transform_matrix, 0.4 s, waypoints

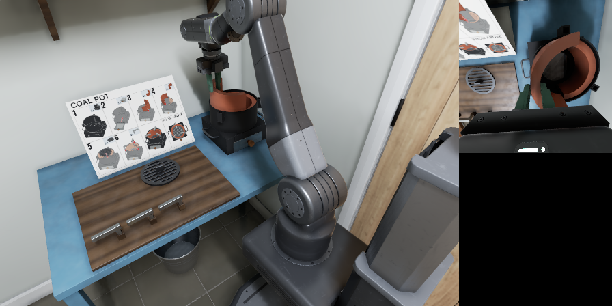R 641 -132 1022, 1 -1 -100, -8 -100 1, 21. Base. Camera -175 407 1473, 63 -46 -62, -61 -79 -3
matrix: 0.996 -0.084 0.014 0.641 -0.084 -0.996 -0.014 -0.132 0.015 0.013 -1.000 1.022; gripper: 0.021
base: 0.000 0.000 0.000

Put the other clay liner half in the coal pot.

matrix: 0.996 -0.084 -0.001 0.643 -0.084 -0.996 -0.017 -0.131 0.001 0.017 -1.000 0.980; gripper: 0.000
